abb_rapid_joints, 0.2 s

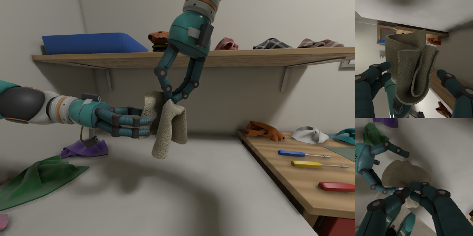R joints 93 37 -58 91 92 -86 129, 473 26 1054, 7 30 -95, 57 -79 -21, 0, tips 0 -13 144, 12 1 145, -12 -1 145. L joints 72 73 -87 103 19 33 -35, 471 97 997, 21 -96 -18, 98 22 -1, 90, tips 0 54 146, 12 -53 147, -12 -53 147. Torso joints 483. Base. Head 3 17. Camera 201 5 1084, 95 5 -30, 5 -100 0
T_ROB_R: MoveAbsJ [92.5,37.4,-58.3,91.1,92.3,-85.9,128.7], vmax, fine, tool0;
T_ROB_R: g_MoveTo 0.0;
T_ROB_R: Set_thumb [0.0,-13.1,144.2];
T_ROB_R: Set_index [11.5,1.1,145.0];
T_ROB_R: Set_middle [-11.5,-1.0,144.9];
T_ROB_L: MoveAbsJ [72.3,73.1,-87.2,103.3,18.9,33.1,-35.0], vmax, fine, tool0;
T_ROB_L: g_MoveTo 90.0;
T_ROB_L: Set_thumb [0.0,54.2,145.8];
T_ROB_L: Set_index [11.5,-52.9,146.7];
T_ROB_L: Set_middle [-11.5,-52.9,146.6];
Set_torso [483.2];
Set_base [0.0,0.0,0.0];
Set_head [3.0,17.2];

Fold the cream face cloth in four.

T_ROB_R: MoveAbsJ [92.3,37.2,-58.4,90.8,92.3,-85.7,128.6], vmax, fine, tool0;
T_ROB_R: Set_thumb [0.0,16.3,126.2];
T_ROB_R: Set_index [11.5,-21.2,130.9];
T_ROB_R: Set_middle [-11.5,-22.2,131.2];
T_ROB_L: MoveAbsJ [72.6,73.2,-87.9,103.1,19.4,33.5,-35.4], vmax, fine, tool0;
T_ROB_L: g_MoveTo 90.5;
T_ROB_L: Set_thumb [0.0,54.5,145.7];
T_ROB_L: Set_index [11.5,-53.3,146.6];
T_ROB_L: Set_middle [-11.5,-53.3,146.6];
Set_head [3.1,17.3];
